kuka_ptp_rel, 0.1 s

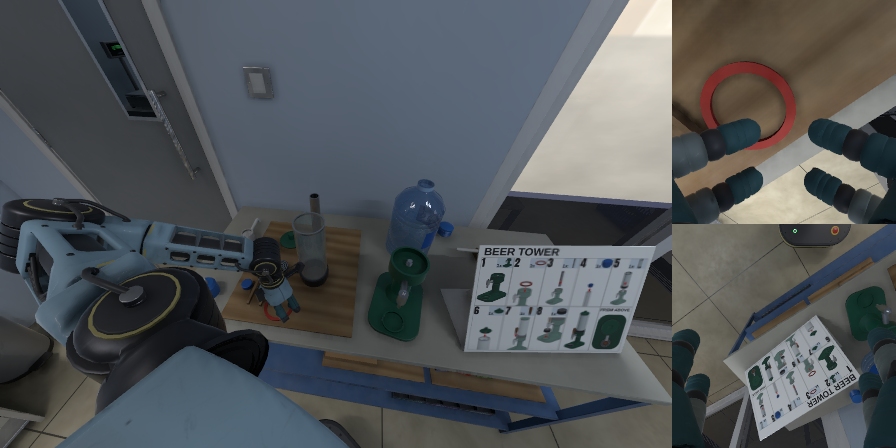R joints -13 147 51 88 -32 107 132, 365 -190 573, 0 0 -100, 0 100 0, 112, tips 19 -66 131, 19 66 131, -19 66 131, -19 -66 131. L joints 84 106 -124 134 -118 62 -62, 246 380 62, 0 0 -100, -11 -99 0, 26, tips 19 21 110, 19 -21 109, -19 -21 109, -19 21 109. Torso joints 742. Base. Head 41 42. Camera 114 57 668, 55 49 -68, 66 -75 0

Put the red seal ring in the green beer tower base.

L: PTP_REL {A1 -0.21, A2 0.02, A3 0.16, A4 0.03, A5 -0.02, A6 -0.07, A7 0.01}
